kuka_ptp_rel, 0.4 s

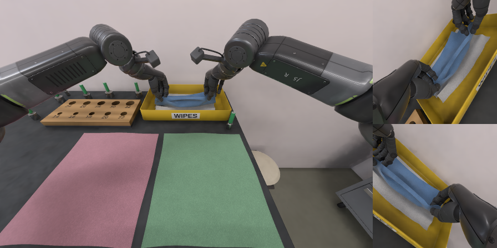R joints 126 28 -86 81 -104 74 -132, 691 -89 56, 1 4 -100, 99 16 2, 3, tips 15 48 123, 21 62 125, 4 70 124, -13 62 122, -27 64 110. L joints 125 31 -86 78 89 -67 22, 691 100 51, -1 -6 -100, -88 47 -1, 0, tips 17 -48 123, 21 -70 125, 4 -56 126, -12 -59 122, -28 -61 110. Torso joints 74. Base. Head 0 22. Camera 273 0 307, 73 0 -68, 0 -100 0

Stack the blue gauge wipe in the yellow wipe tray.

R: PTP_REL {A1 -0.61, A2 0.47, A3 -0.26, A4 1.24, A5 -0.23, A6 -0.06, A7 0.80}
R: GRIP(0.0)
L: PTP_REL {A1 0.01, A2 0.20, A3 -0.87, A4 1.67, A5 -1.70, A6 -0.47, A7 4.20}
